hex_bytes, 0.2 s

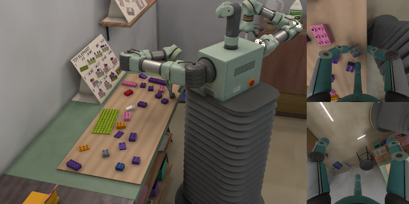R 532 817 1988, 0 100 0, -96 0 -29, 142, tips 0 -82 147, 71 41 147, -71 41 147. L 88 1004 1767, 0 100 0, 99 0 15, 50, tips 0 33 147, 28 -16 147, -29 -17 146. Base. Camera 1056, -1 52 85, 100 3 0

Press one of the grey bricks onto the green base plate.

8008008008008008000008008008008008008008008008008047F9866800800800A68800800800800800800800800800800800800
